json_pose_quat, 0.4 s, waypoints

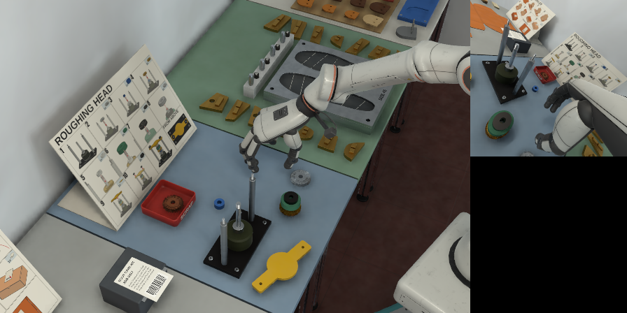R 627 116 90, 1 2 -100, 70 71 2, 66, tips 21 23 177, 33 110 178, 9 110 178, -14 57 94, -31 55 85. Base. Camera -92 1006 1350, 47 -49 -73, -72 -69 0
{"arm": {"position": [0.627, 0.116, 0.090], "rotation": [0.003, 0.377, 0.926, 0.009], "gripper": 0.066, "thumb": [0.021, 0.023, 0.177], "index": [0.033, 0.110, 0.178], "middle": [0.009, 0.110, 0.178], "ring": [-0.014, 0.057, 0.094], "little": [-0.031, 0.055, 0.085]}, "base": [0.000, 0.000, 0.000]}

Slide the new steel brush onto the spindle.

{"arm": {"position": [0.584, 0.045, 0.062], "rotation": [-0.001, 0.422, 0.906, -0.001], "thumb": [0.022, 0.023, 0.177], "middle": [0.009, 0.109, 0.178], "little": [-0.030, 0.056, 0.084]}}
